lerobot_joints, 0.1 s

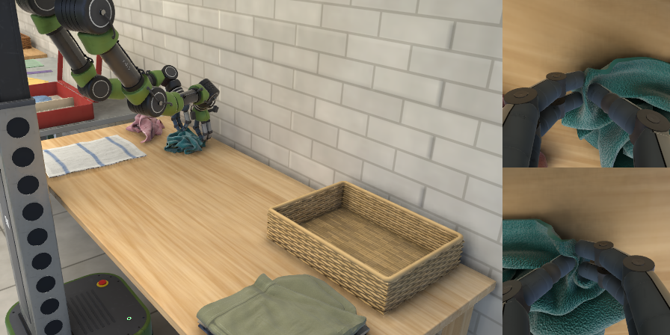R joints -22 30 59 36 -73 100, 625 58 38, 11 -3 -99, 6 -100 3, 0, tips 0 -18 143, 12 -2 145, -12 -1 144. L joints 8 21 74 40 -89 95, 615 223 40, 4 0 -100, 22 -97 1, 1, tips 0 9 145, 12 -9 146, -12 -9 147. Torso joints 670. Base. Camera -402 -1614 777, 56 73 -41, 80 -60 2
{"right_j1.pos": -22.3, "right_j2.pos": 30.2, "right_j3.pos": 58.9, "right_j4.pos": 35.6, "right_j5.pos": -72.9, "right_j6.pos": 100.3, "right_grip.pos": 0, "right_thumb_x.pos": 0.0, "right_thumb_y.pos": -18.3, "right_thumb_z.pos": 143.1, "right_index_x.pos": 11.5, "right_index_y.pos": -2.0, "right_index_z.pos": 145.0, "right_middle_x.pos": -11.5, "right_middle_y.pos": -1.3, "right_middle_z.pos": 143.6, "left_j1.pos": 8.0, "left_j2.pos": 20.8, "left_j3.pos": 73.8, "left_j4.pos": 40.3, "left_j5.pos": -88.5, "left_j6.pos": 95.3, "left_grip.pos": 1, "left_thumb_x.pos": 0.0, "left_thumb_y.pos": 8.9, "left_thumb_z.pos": 145.0, "left_index_x.pos": 11.5, "left_index_y.pos": -8.6, "left_index_z.pos": 146.3, "left_middle_x.pos": -11.5, "left_middle_y.pos": -9.3, "left_middle_z.pos": 146.7, "t1.pos": 670.2, "forward.pos": 0.0, "left.pos": 0.0, "turn_left.pos": 0.0}

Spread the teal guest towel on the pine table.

{"right_j1.pos": -22.5, "right_j2.pos": 26.1, "right_j3.pos": 69.8, "right_j4.pos": 34.8, "right_j5.pos": -75.1, "right_j6.pos": 104.1, "right_grip.pos": 0, "right_thumb_x.pos": 0.0, "right_thumb_y.pos": 3.3, "right_thumb_z.pos": 133.1, "right_index_x.pos": 11.5, "right_index_y.pos": -19.1, "right_index_z.pos": 134.8, "right_middle_x.pos": -11.5, "right_middle_y.pos": -16.1, "right_middle_z.pos": 135.3, "left_j1.pos": 8.2, "left_j2.pos": 18.1, "left_j3.pos": 82.3, "left_j4.pos": 40.8, "left_j5.pos": -91.3, "left_j6.pos": 95.5, "left_grip.pos": 0, "left_thumb_x.pos": 0.0, "left_thumb_y.pos": -17.8, "left_thumb_z.pos": 128.5, "left_index_x.pos": 11.5, "left_index_y.pos": 12.2, "left_index_z.pos": 135.7, "left_middle_x.pos": -11.5, "left_middle_y.pos": 13.4, "left_middle_z.pos": 135.1, "t1.pos": 670.4, "forward.pos": -0.1, "left.pos": -0.1, "turn_left.pos": 0.0}
